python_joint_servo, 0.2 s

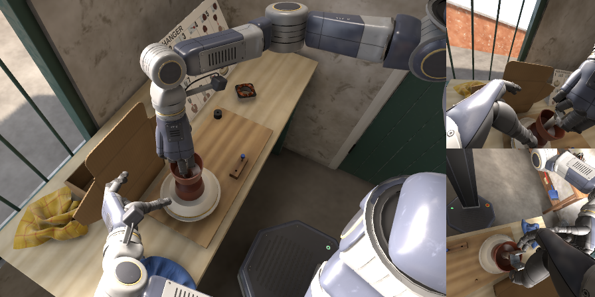R joints -8 80 -76 54 90 -89 -69, 477 96 306, 21 -27 -94, -60 73 -34, 50, tips 15 14 124, 24 79 125, 6 79 125, -10 41 65, -21 39 59. L joints 74 32 -58 92 80 -72 9, 499 226 303, 1 -82 -57, -100 -1 0, 96, tips 15 12 123, 24 -105 124, 6 -106 126, -10 -40 66, -22 -39 60. Torso joints 704. Base. Camera 229 390 910, 24 -48 -84, -87 -48 3
right.servo_j([-0.132, 1.398, -1.325, 0.944, 1.563, -1.560, -1.206])
right.gripper.move(0.050)
right.move_thumb(0.015, 0.014, 0.124)
right.move_index(0.024, 0.079, 0.125)
right.move_middle(0.006, 0.079, 0.125)
right.move_ring(-0.010, 0.041, 0.065)
right.move_little(-0.021, 0.039, 0.059)
left.servo_j([1.297, 0.550, -1.018, 1.603, 1.404, -1.253, 0.152])
left.gripper.move(0.096)
left.move_thumb(0.015, 0.012, 0.123)
left.move_index(0.024, -0.105, 0.124)
left.move_middle(0.006, -0.106, 0.126)
left.move_ring(-0.010, -0.040, 0.066)
left.move_little(-0.022, -0.039, 0.060)
torso.move(0.704)
base.move(0.000, 0.000, 0.000)

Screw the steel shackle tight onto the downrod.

right.servo_j([-0.198, 1.412, -1.319, 0.852, 1.579, -1.694, -1.689])
right.move_ring(-0.010, 0.040, 0.066)
right.move_little(-0.021, 0.039, 0.060)
left.move_thumb(0.015, 0.011, 0.123)
left.move_index(0.024, -0.106, 0.125)
left.move_ring(-0.010, -0.040, 0.065)
left.move_little(-0.021, -0.039, 0.059)
